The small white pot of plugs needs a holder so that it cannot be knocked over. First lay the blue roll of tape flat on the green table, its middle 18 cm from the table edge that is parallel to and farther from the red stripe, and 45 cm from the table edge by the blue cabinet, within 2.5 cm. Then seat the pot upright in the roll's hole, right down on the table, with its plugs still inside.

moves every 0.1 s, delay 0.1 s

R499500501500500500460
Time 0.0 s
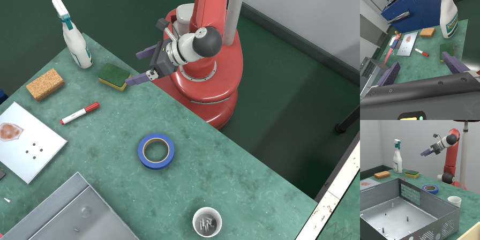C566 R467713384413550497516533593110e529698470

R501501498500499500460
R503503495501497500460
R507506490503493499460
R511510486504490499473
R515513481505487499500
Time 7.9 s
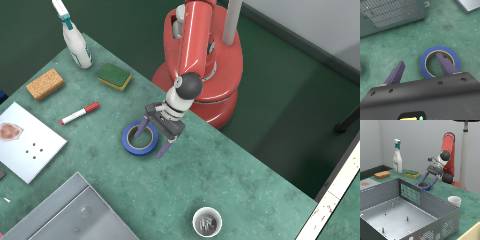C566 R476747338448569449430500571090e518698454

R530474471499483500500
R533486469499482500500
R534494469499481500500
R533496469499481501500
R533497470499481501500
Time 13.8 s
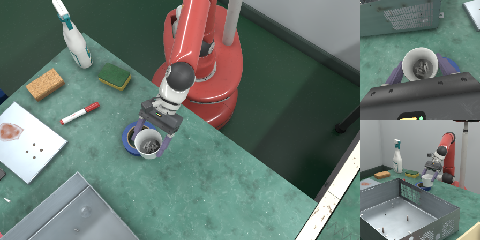C566 R474741337456566439419500559078e519698457

R485507520
R491508512
R496505505
hold
R500500501
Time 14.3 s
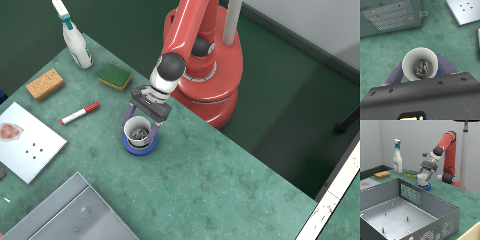C566 R467744346453566442422500563078e522698463

hold
hold
R500501500
R500504500
R500505501
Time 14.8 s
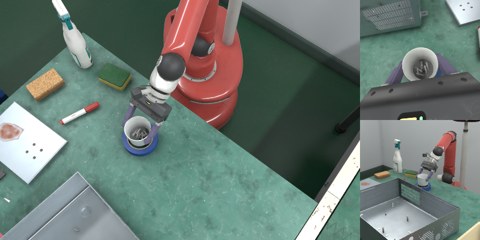C566 R467745346453566442422500563078e522698463

R499505501
R499504501
R499505501
R500505501
R500505501
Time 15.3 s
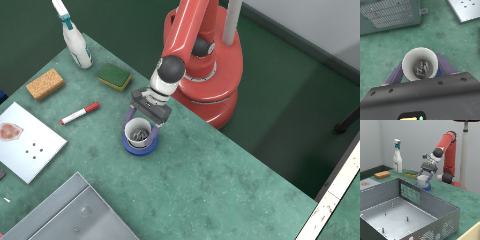C566 R467748346453566442422500563078e522698463

R500505501
R499505500
R499504500
R500504501
R500504501
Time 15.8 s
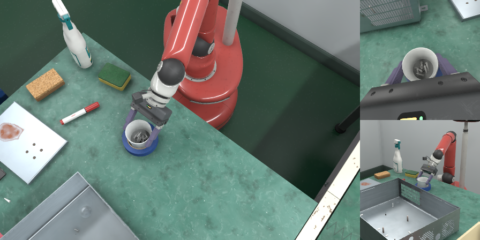C566 R467751346453566442422500563078e522698462

R499505501
R499505501
R500504501
R500502501
hold
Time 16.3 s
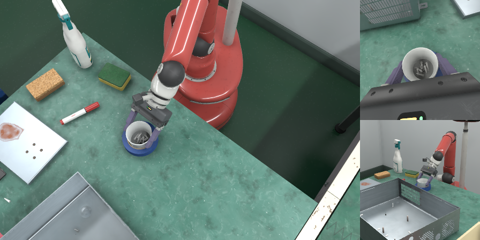C566 R467753346453566441422500563078e522698462

hold
R500500500
hold
hold
hold
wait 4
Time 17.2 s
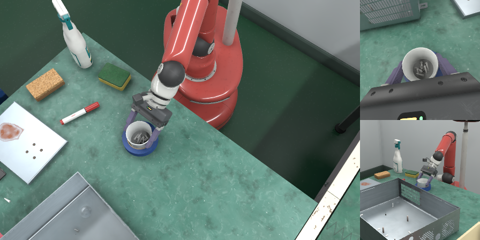C566 R467753346453566442422500563078e522698462

R500500501500500500522
hold
R499499500
hold
R500498502500500500510
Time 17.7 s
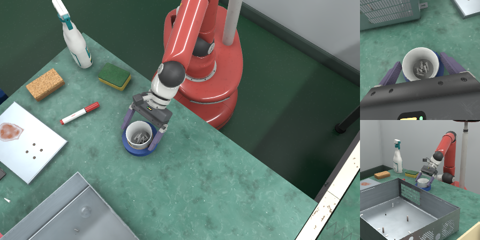C566 R467753346453566442422500563100e522698462

R502495505
R505490508
R509482512
R512473515
R513465518
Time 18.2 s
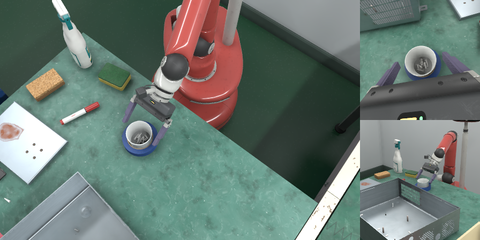C566 R470747350453566442422500563110e524698466

R514462519
R513464517
R509469513
R506477508
R503485505
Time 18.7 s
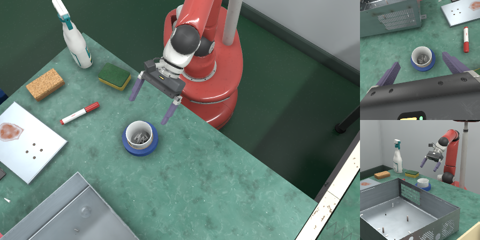C566 R477729359453566441422500563110e529699476

R501493503
hold
hold
hold
hold
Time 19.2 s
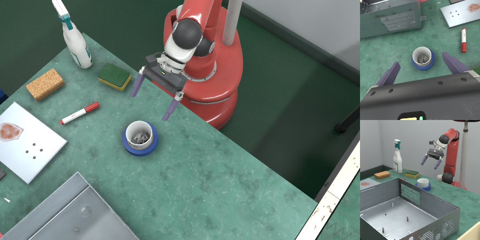C566 R478726360453566442422500563110e530699477

hold
hold
hold
hold
hold
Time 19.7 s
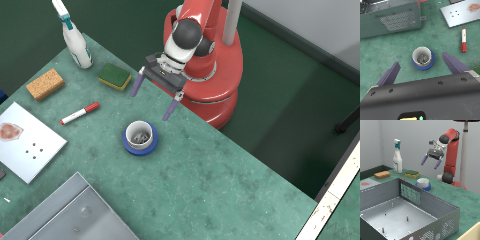C566 R478726360453566442422500563110e530699477

done
